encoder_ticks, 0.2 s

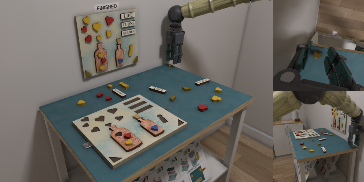R joints 127 41 39 84 -59 -71 -51, 841 -379 44, 0 0 -100, -97 24 0, 44. Torso joints 462. Base. Camera 157 582 477, 63 -62 -47, -71 -70 -2
3496,2517,2490,3009,1375,1239,1470,44,462,0,0,2048

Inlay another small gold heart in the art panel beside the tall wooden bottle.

3490,2516,2487,3011,1373,1249,1472,39,462,0,0,2048
